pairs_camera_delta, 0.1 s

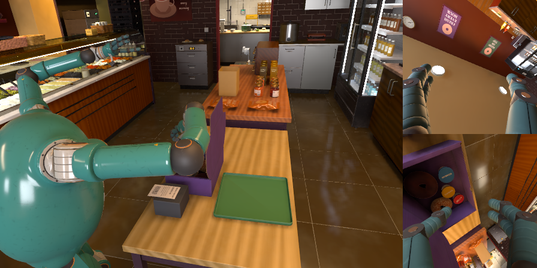R -77 35 1164, -23 49 84, -82 -57 11, 64, tips 0 -41 145, 12 40 147, -12 40 147. L -335 -437 1317, 97 -21 -12, 13 1 99, 126, tips 0 75 145, 12 -74 147, -12 -74 147. Base. Camera 751, -4 -90 -43

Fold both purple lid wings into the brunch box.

R: position x=+0 y=+0 z=+0 grip=+1 thumb thumb_x=+0 thumb_y=+0 thumb_z=+0 index index_x=+0 index_y=+0 index_z=+0 middle middle_x=+0 middle_y=+0 middle_z=+0 | L: position x=+6 y=+32 z=-12 rotation rx=+28.4 ry=+3.5 rz=+2.8 | base forward=+0 left=+0 turn_left=+0.0
